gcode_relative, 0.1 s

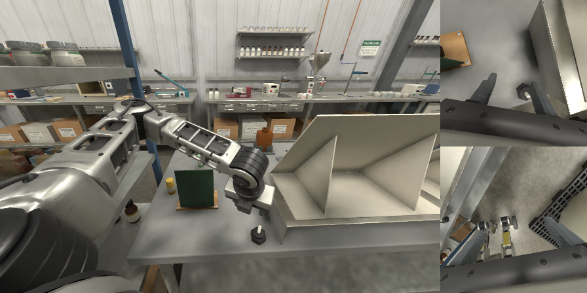R 400 -265 305, 0 0 -100, 0 -100 0, 110. L 401 170 90, 37 9 -93, 22 -98 -1, 62. Base. Camera 112 56 446, 70 54 -47, 61 -79 0

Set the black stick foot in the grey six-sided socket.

T2 G91 G1 X-1.2 Y-3.7 Z0.3 A0.2 B0.1 C-3.6 S61.8
